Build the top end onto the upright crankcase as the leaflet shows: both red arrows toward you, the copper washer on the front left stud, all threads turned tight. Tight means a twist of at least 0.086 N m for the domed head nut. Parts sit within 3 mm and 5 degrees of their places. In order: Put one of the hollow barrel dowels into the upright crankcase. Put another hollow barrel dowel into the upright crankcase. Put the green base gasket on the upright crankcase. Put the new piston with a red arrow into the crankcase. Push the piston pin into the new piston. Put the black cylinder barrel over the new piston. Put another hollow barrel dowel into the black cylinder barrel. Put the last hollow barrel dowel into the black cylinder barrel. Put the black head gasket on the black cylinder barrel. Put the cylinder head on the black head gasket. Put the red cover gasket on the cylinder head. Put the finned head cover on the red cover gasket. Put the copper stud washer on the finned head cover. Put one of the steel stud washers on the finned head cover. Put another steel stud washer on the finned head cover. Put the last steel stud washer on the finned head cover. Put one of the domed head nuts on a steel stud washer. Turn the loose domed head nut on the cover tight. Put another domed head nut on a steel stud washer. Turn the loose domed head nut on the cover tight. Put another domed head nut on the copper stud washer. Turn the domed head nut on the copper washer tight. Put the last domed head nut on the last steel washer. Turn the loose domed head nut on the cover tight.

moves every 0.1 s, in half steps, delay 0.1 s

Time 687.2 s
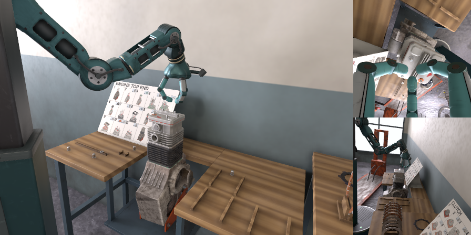C518 R501553456496600493443492418019t500483636i515509637m485509637e441523418

R496500504498496500500t500496500i503502500m497502500
R486500512500490500500
R473500525500476500500
R455502539502462500500
R439508549502448500500
R425520556502440500500
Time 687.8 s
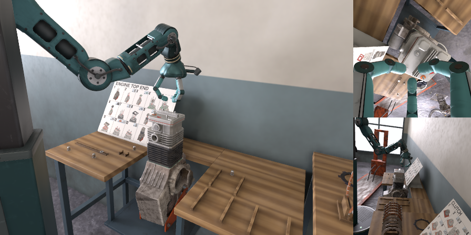C518 R496553461497600492457492410026t500479636i518510637m482511637e439524419

R417532554502436500500
R415542550502436500500
R415552544502434502500
R413558538504434502500
R411564530504434502500
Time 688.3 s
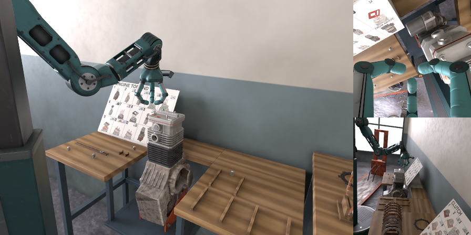C518 R475561474502600493513493401026t500479636i518511637m482511637e429529422

R411566524502436502500
R410568518502436504500
R410570512502436504500
R412572506502434502500
R414574500502434502500
